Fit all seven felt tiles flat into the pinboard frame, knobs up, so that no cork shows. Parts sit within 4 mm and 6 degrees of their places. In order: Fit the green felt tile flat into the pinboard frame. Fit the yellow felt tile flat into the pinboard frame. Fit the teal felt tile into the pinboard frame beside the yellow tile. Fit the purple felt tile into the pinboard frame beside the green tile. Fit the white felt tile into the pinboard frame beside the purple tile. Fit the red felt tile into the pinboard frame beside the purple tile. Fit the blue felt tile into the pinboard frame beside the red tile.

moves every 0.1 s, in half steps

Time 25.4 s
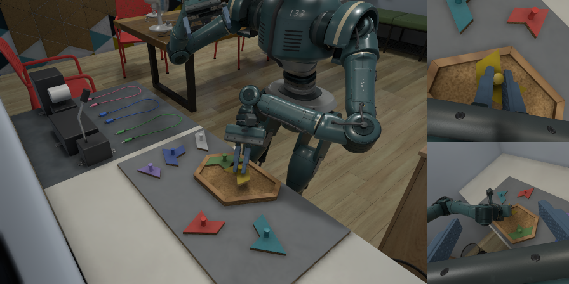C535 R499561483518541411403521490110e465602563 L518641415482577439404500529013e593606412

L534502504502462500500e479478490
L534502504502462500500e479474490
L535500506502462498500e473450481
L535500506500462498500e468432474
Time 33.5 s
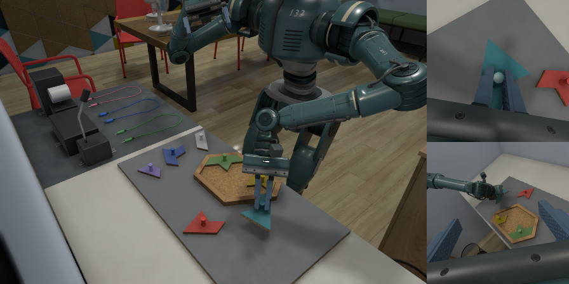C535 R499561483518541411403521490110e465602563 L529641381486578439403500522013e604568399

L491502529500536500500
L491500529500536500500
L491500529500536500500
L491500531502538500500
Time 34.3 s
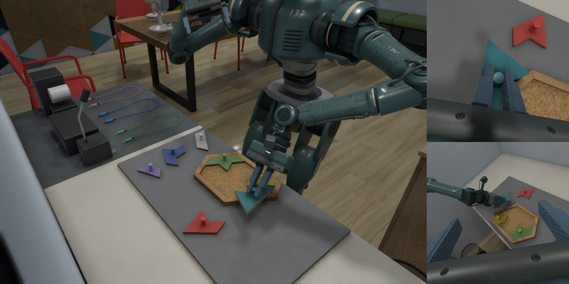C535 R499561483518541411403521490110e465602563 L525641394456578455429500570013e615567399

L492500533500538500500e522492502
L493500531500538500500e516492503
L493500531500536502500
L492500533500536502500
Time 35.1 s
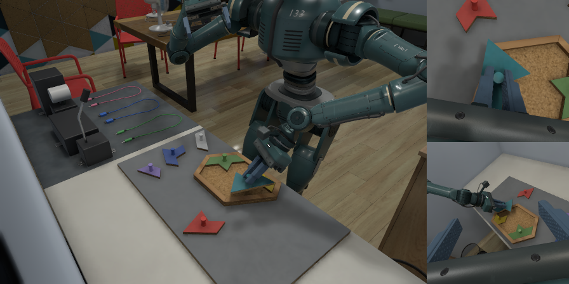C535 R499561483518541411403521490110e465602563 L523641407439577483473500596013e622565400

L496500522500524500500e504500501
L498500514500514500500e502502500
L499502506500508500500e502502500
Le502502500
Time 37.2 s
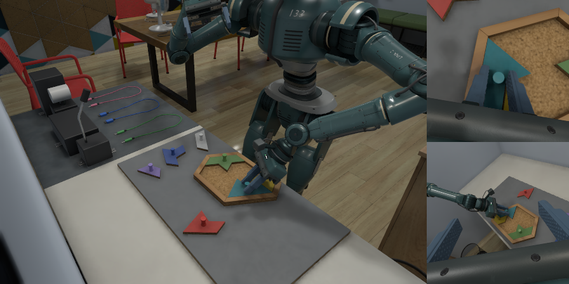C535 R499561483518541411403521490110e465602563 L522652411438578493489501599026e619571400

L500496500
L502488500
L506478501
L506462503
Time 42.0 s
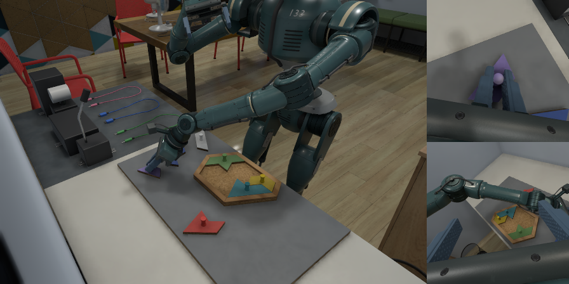C535 R499561483518541411403521490110e465602563 L447653437433574499499500600013e551581424

L504476499500498500500e499476492
L509454497500496500500e507462483
L520444499500494500500
L545452500500486500500
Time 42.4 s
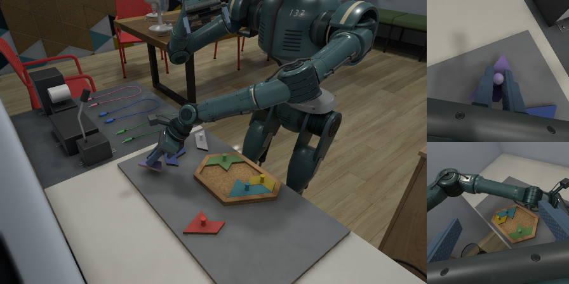C535 R499561483518541411403521490110e465602563 L450645437433574497496500600013e553574420

L569468498500476500500
L588484493500470500500
L603496493500466500500
L610502495500464500500e561512464
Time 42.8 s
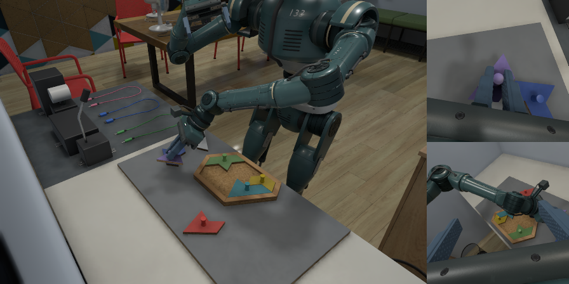C535 R499561483518541411403521490110e465602563 L468641436435574483476500597013e565573411

L610500495500462500500e554506471
L607502494500464500500
L598504494500466500500
L574504496500474498500
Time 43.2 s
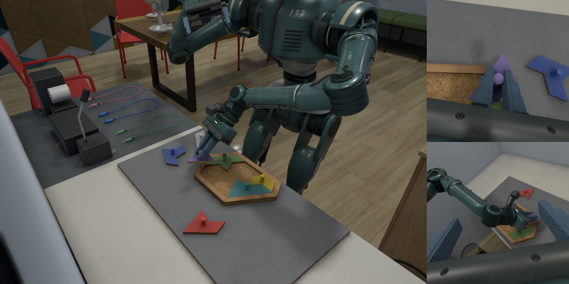C535 R499561483518541411403521490110e465602563 L488641435440574469454500589013e576575405

L547502498500484498500
L522504500
L508504499
hold
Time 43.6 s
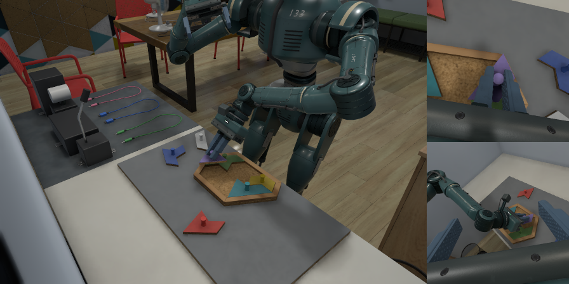C535 R499561483518541411403521490110e465602563 L497641434444574463445500584013e579577404

hold
hold
hold
L500514500500498500500
L500528500
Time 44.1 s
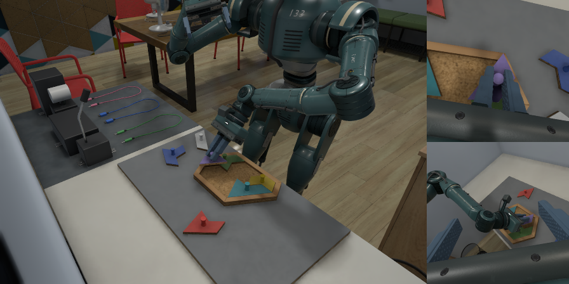C535 R499561483518541411403521490110e465602563 L497643434444574463444500583013e579577405

L500536500e493514505
L500534500
L500528500
L500522502
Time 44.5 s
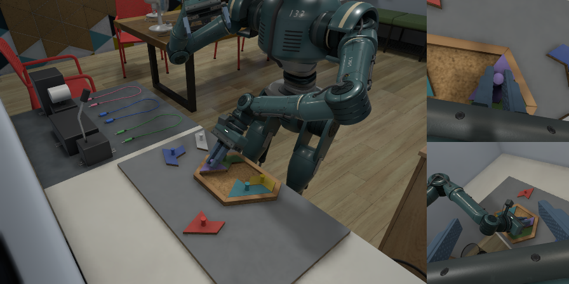C535 R499561483518541411403521490110e465602563 L497650434444574463444500583013e578581406

L499516504
L499510504
hold
hold
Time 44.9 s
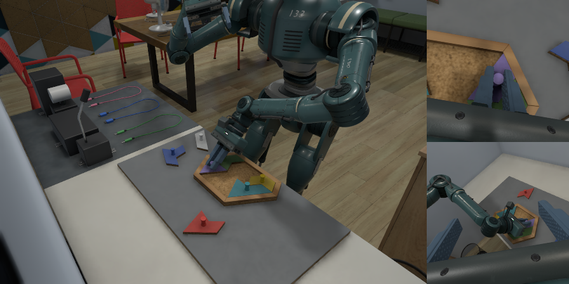C535 R499561483518541411403521490110e465602563 L497652435444574463444500583013e577582406

L502500500502500498500
hold
L500500500
L500500500500500500513
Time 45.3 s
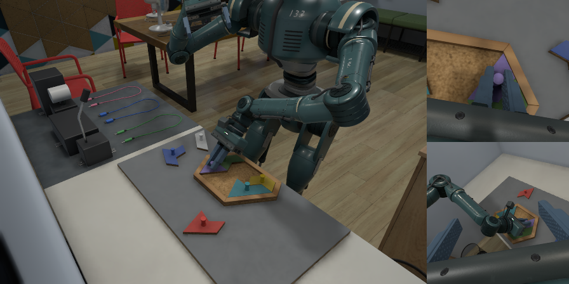C535 R499561483518541411403521490110e465602563 L497652435445575463444500583013e577582406

hold
hold
hold
L500498500
L502490500
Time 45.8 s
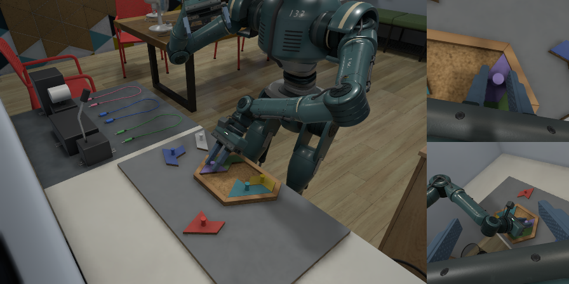C535 R499561483518541411403521490110e465602563 L497652435445575463444500583026e577582406

L504480503
L507464507500498500500
L507454515500496500510
L503460529500488498500
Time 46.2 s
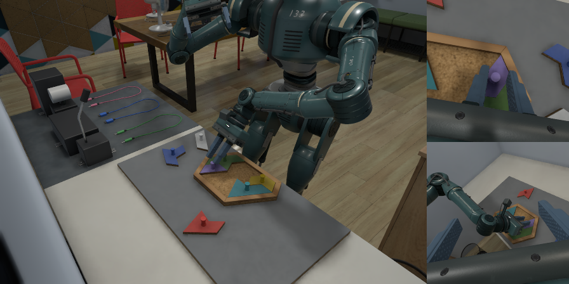C535 R499561483518541411403521490110e465602563 L498646436445575463444500583026e578579405

L497474542503478496500e447496523
L491488553503470494500
L488498559503466494500
L487504565505464495500
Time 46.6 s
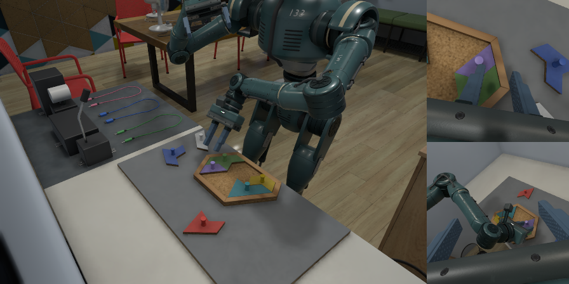C535 R499561483518541411403521490110e465602563 L497641448456577454428500569036e564581413

L485504564507464497500e424514564
L487504567507464497500e424494566
L487504567505466497500e427484571
L487504567505466495500e433480574
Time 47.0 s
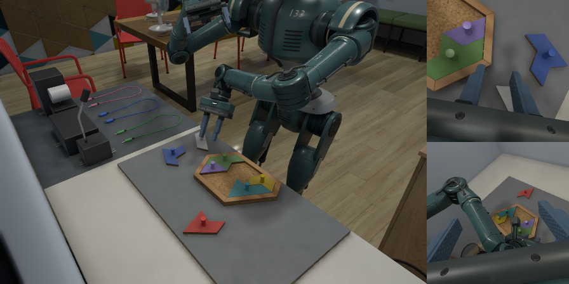C535 R499561483518541411403521490110e465602563 L494642462472580448412500547036e548582428

L485502566507464497500e445492574
L485502566507464497500e457510574
L486504569508464499500
L487504567508466499500
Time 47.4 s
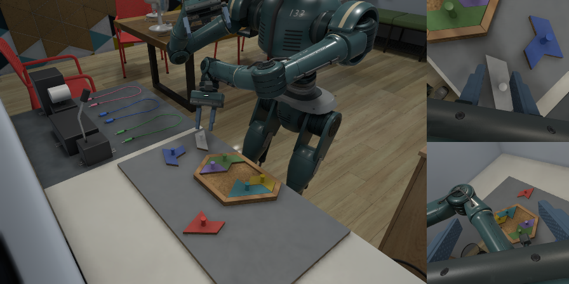C535 R499561483518541411403521490110e465602563 L491643477488584446402500522036e538583444

L488502561506470499500
L490502545504478499500
L493502527502486500500
L496500511
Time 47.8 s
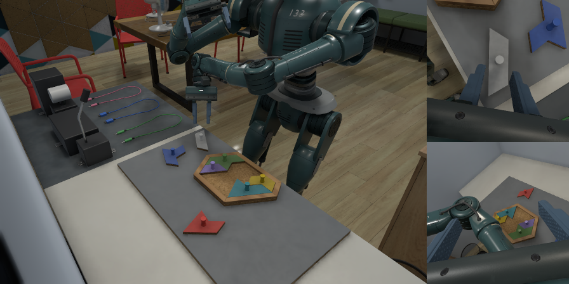C535 R499561483518541411403521490110e465602563 L489643486498585448400500505036e535586455

hold
L500500500502500500500
hold
L500504498
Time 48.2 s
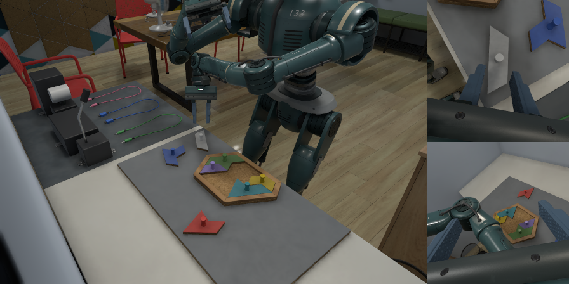C535 R499561483518541411403521490110e465602563 L489643487498586449400500503036e535586456

L498516487
L498530477
L499542467
L498546463
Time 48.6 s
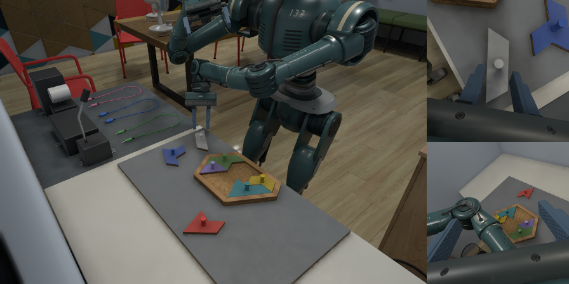C535 R499561483518541411403521490110e465602563 L489649483498586449400500503036e536588453

L499536469
L499522482
L499510494
L500504498
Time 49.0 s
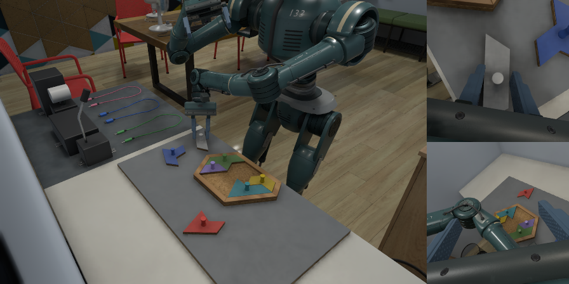C535 R499561483518541411403521490110e465602563 L488654478498586449400500503036e537590451

hold
L500500500500500500464
hold
hold
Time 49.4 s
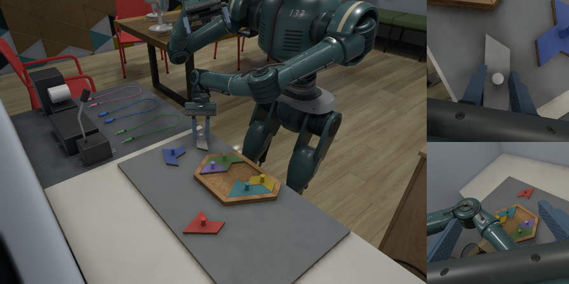C535 R499561483518541411403521490110e465602563 L488655478498586449400500503027e538590451

hold
hold
hold
hold
hold
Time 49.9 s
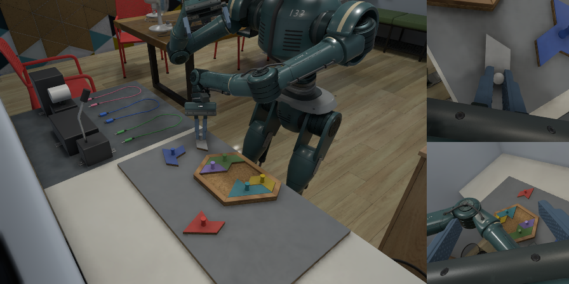C535 R499561483518541411403521490110e465602563 L488655478498586449400500503013e538590451

L500486498
L501472496500504500500
L501454492500508500500
L502442488500514500500
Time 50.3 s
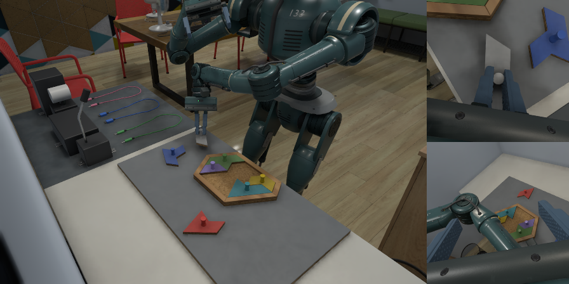C535 R499561483518541411403521490110e465602563 L489649477497586449400500506013e537587449

L501450482500522500500
L502470474500528500500
L503488470500534500500
L503498468500538498500
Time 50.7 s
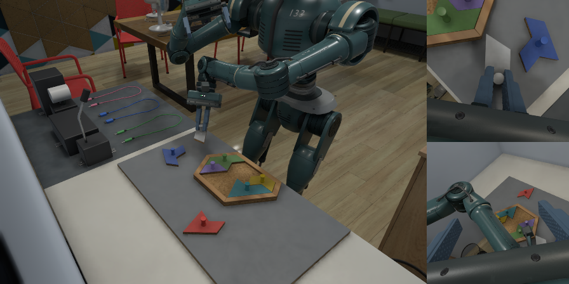C535 R499561483518541411403521490110e465602563 L489641472484586451405500530013e540581439

L503500468500538498500
L503500468500538500500
L503500468500540500500
L503500470500540500500
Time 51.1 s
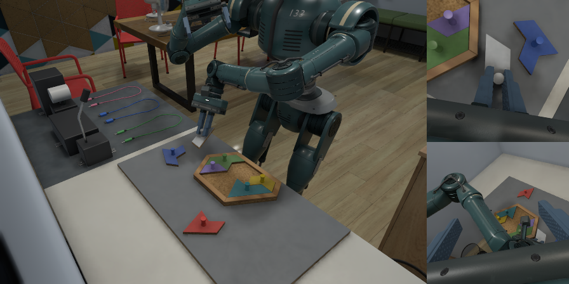C535 R499561483518541411403521490110e465602563 L490641465471586458418500557013e546578429

L503500470500540500500
L505500470500540500500
L505500470500538500500
L505500470500538500500
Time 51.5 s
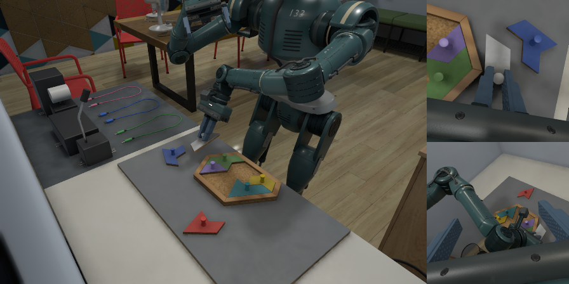C535 R499561483518541411403521490110e465602563 L491641458460586468438500578013e555574419

L505500470500538500500
L505500470500540500500
L505500470500540500500e546478467
L505500470500540500500e548474468
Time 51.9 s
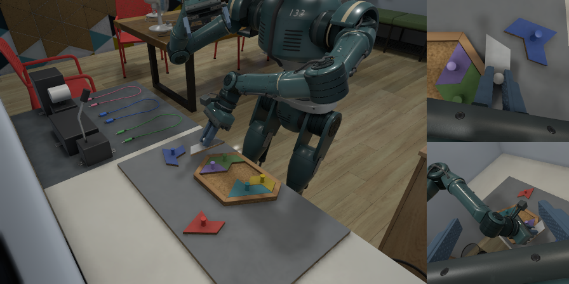C535 R499561483518541411403521490110e465602563 L492641452452586481464501593013e565570411

L505500470502538500500
L509502473502538498500
L509500473500540500500
L507500471500540500500
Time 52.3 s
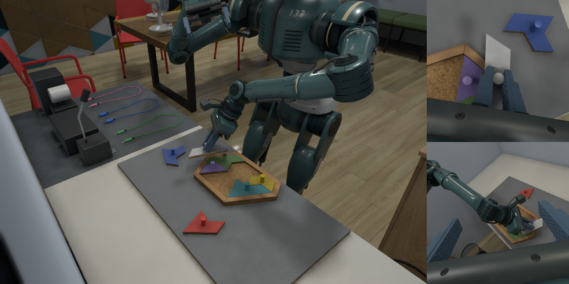C535 R499561483518541411403521490110e465602563 L493641446449586494489500599013e575566405

L507500471500540500500
L509502473500540500500e528472491
L509500473500540500500
L509500471500540500500
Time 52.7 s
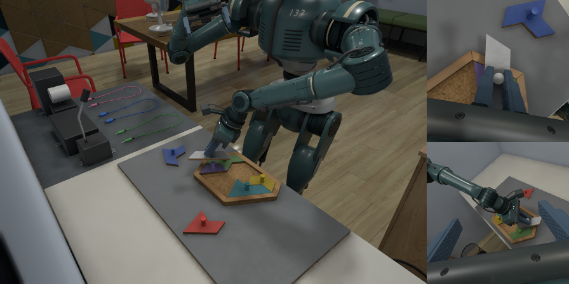C535 R499561483518541411403521490110e465602563 L495641439450586512522500598013e582561402

L511500471500540500500
L509500471500540500500
L511500471500542500500
L511500473500542500500
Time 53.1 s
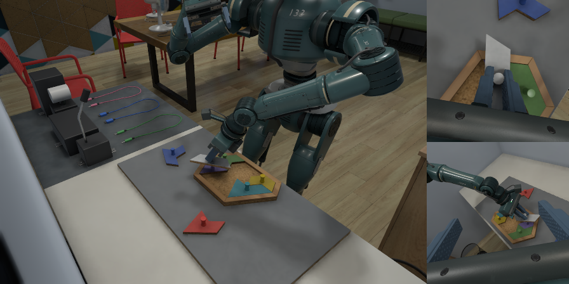C535 R499561483518541411403521490110e465602563 L497641433454586524546500589013e587561401

L511500473500540500500
L511500471500540500500
L511500471500542502500
L513500470500542502500
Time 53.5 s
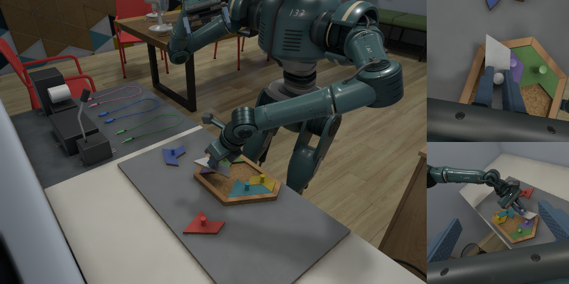C535 R499561483518541411403521490110e465602563 L499641427463586536570500571013e589567400

L511500469498540500500
L511500473498536500500
L507500481500526500500
L504500487500518500500
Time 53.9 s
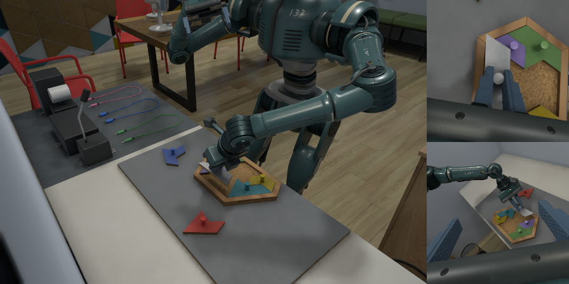C535 R499561483518541411403521490110e465602563 L501641421474586545587500550013e588570401

hold
hold
hold
L500514500500500502500
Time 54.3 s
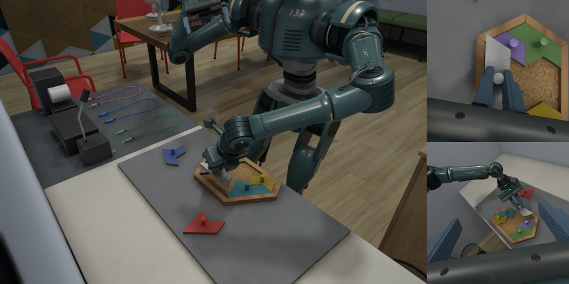C535 R499561483518541411403521490110e465602563 L501642421475586545588501548013e587571401

L500528500
L500538500
L500536500
L500530500
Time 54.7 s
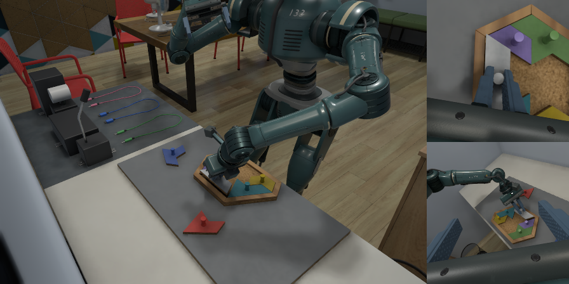C535 R499561483518541411403521490110e465602563 L502649421474586545588501548013e586575402

L500524500
L500514498
L498508498
hold
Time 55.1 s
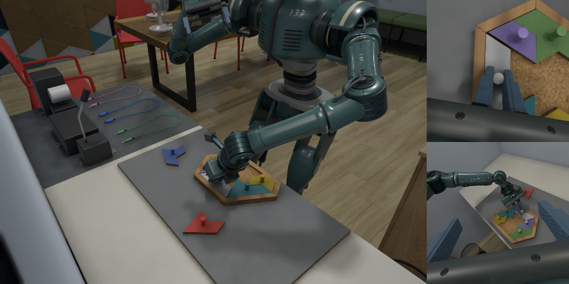C535 R499561483518541411403521490110e465602563 L501652420474586545588501548013e585577402

hold
hold
L502500500500500500513
hold
L500500500
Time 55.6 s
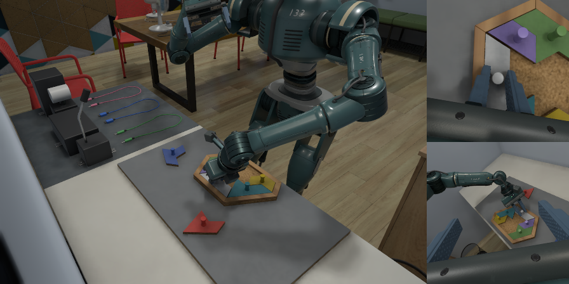C535 R499561483518541411403521490110e465602563 L501652420474586545588501548022e585577402

hold
L500496500
L503486496
L503472492
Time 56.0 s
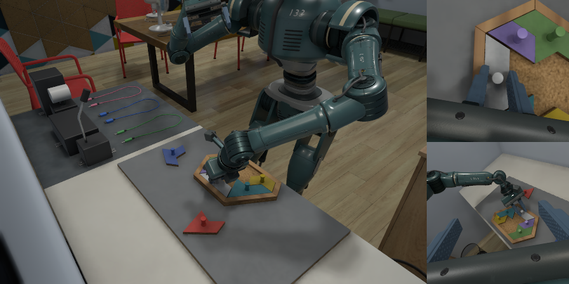C535 R499561483518541411403521490110e465602563 L501652420475586545588501548026e586576402

L504456487500498500500
L503454482502492500509
L504464478502484500500
L500480474502474500500
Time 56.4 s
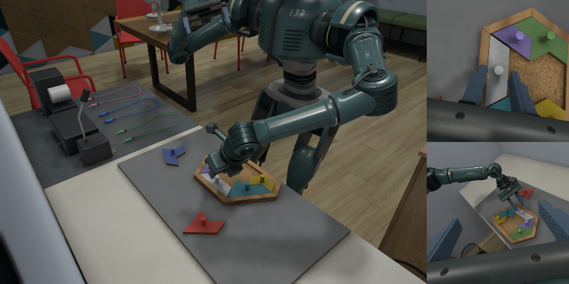C535 R499561483518541411403521490110e465602563 L502642416471585544585501553035e589572401

L496494473504468503500e525488494
L495500473504464503500
L493500470504462503500
L495502471504462503500
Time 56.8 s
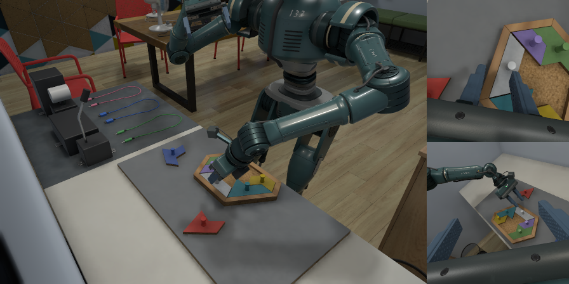C535 R499561483518541411403521490110e465602563 L501641410459584537568501573035e594570400

L495502469503464505500
L495502469501464504500
L495502469501464504500
L495500469501464504500
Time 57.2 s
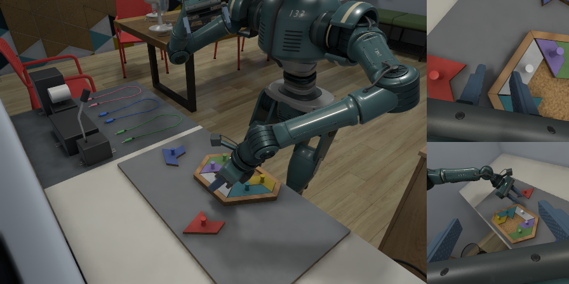C535 R499561483518541411403521490110e465602563 L500642403448582526545501589035e598569399

L498500467502462502500
L498502467502462502500
L497502469501464504500
L497502469501464504500e496476499
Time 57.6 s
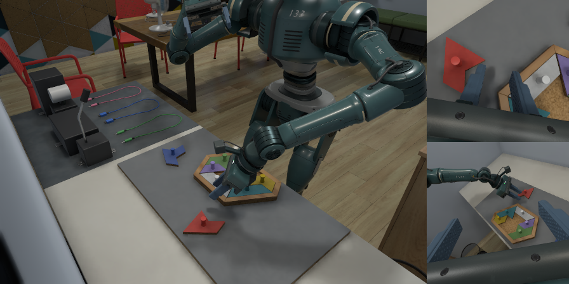C535 R499561483518541411403521490110e465602563 L500642397442580513522501597035e600567399

L498500467501462504500
L498500467499462504500
L500502465499462504500e498494500
L499502467499464504500e506514499
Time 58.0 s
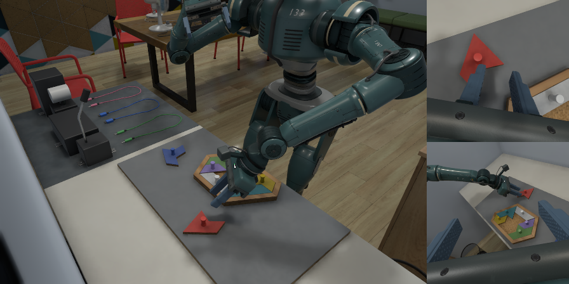C535 R499561483518541411403521490110e465602563 L499642389437578494492501600035e599562399

L499502467499464504500e507520497
L499498471499470504500
L499500480499478504500
L500500488500488502500
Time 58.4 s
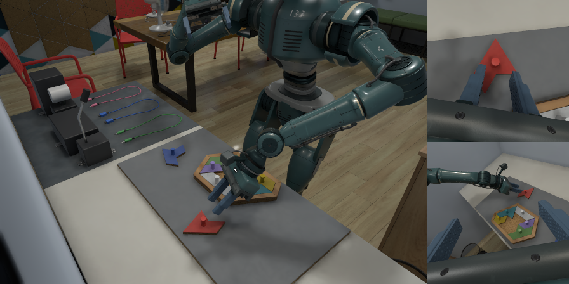C535 R499561483518541411403521490110e465602563 L499642384438576481471500596035e600565399

hold
L500500498500498500500
L500500500
hold
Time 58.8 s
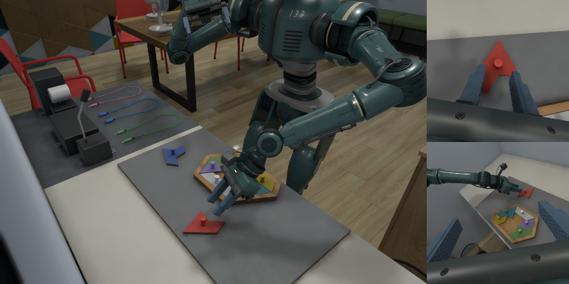C535 R499561483518541411403521490110e465602563 L499642383438576479468500595035e600566399

hold
hold
hold
L500502502
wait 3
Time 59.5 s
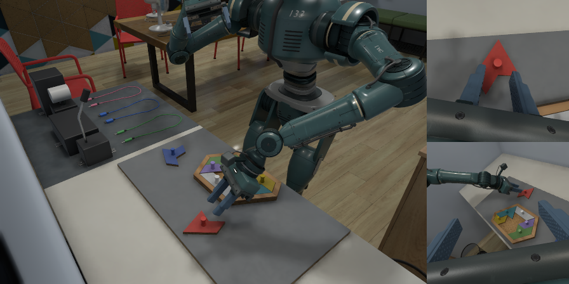C535 R499561483518541411403521490110e465602563 L499642383438576479468500595035e600566399

L490514498
L477530492
L467544488500500498500
L466546488
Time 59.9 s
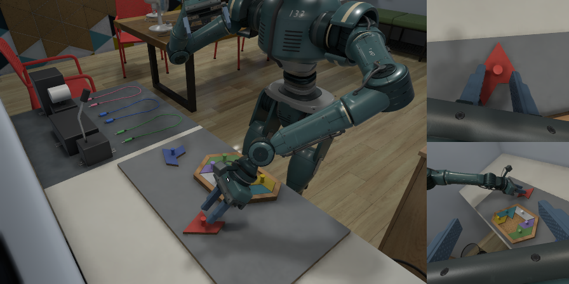C535 R499561483518541411403521490110e465602563 L494649382439576480469500595035e594569399

L475538492
L485522493
L492508497
hold
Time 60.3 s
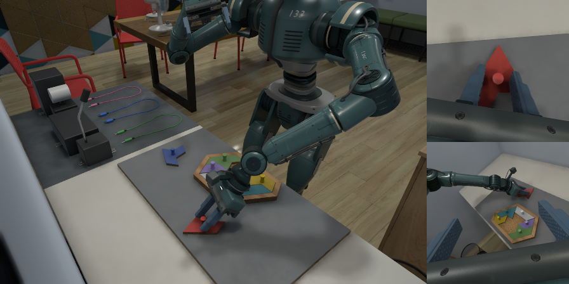C535 R499561483518541411403521490110e465602563 L491654381439576480469500595035e589573401

hold
L500500500500502500465
hold
hold
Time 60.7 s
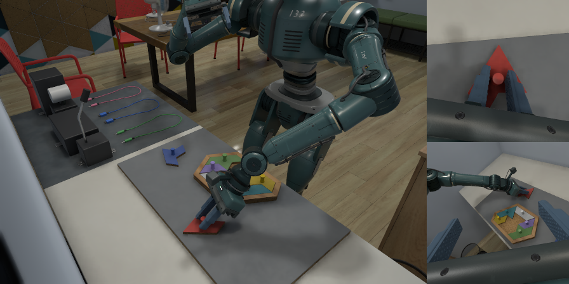C535 R499561483518541411403521490110e465602563 L491654381438576480469500595018e589573401

hold
hold
hold
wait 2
L502488500500498500500e502490498
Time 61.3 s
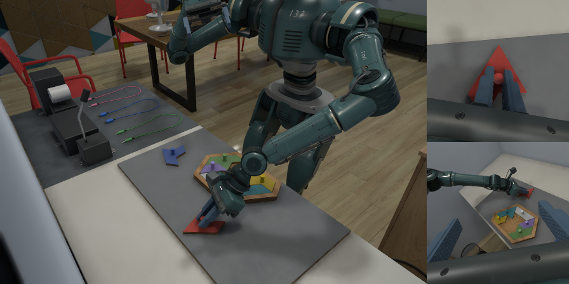C535 R499561483518541411403521490110e465602563 L491653381439576480469500595013e589572401

L502474502500496500500e507482497
L503454507498494500500e511474496
L506442513500490500500
L510452522500482500500
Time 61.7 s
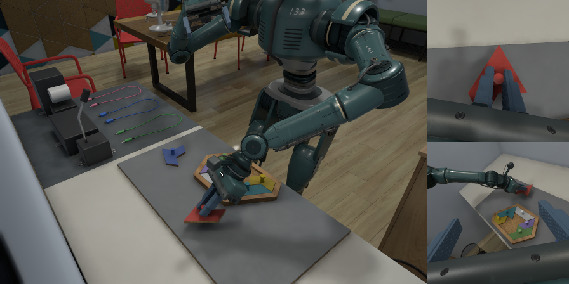C535 R499561483518541411403521490110e465602563 L492643383440576476463500593013e591567400

L515470533500474500500
L517486542500468500500
L521496546500462500500
L520500548500460500500e483512503
